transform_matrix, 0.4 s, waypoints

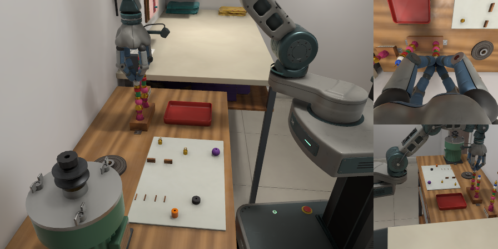R 650 -162 195, 0 0 -100, 82 57 0, 10, tips 0 -14 158, 15 0 157, 0 15 158, -15 0 158. Base. Camera 571 719 555, -8 -84 -53, -100 9 1
matrix: -0.574 0.819 -0.003 0.650 0.819 0.574 -0.005 -0.162 -0.002 -0.005 -1.000 0.195; gripper: 0.010; thumb: 0.000 -0.014 0.158; index: 0.015 0.000 0.157; middle: 0.000 0.015 0.158; ring: -0.015 0.000 0.158
base: 0.000 0.000 0.000

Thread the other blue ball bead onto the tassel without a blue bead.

matrix: -0.574 0.819 -0.003 0.650 0.819 0.574 -0.004 -0.162 -0.002 -0.005 -1.000 0.195; gripper: 0.022; thumb: 0.000 -0.021 0.158; index: 0.021 0.000 0.157; middle: 0.000 0.022 0.158; ring: -0.021 0.000 0.158
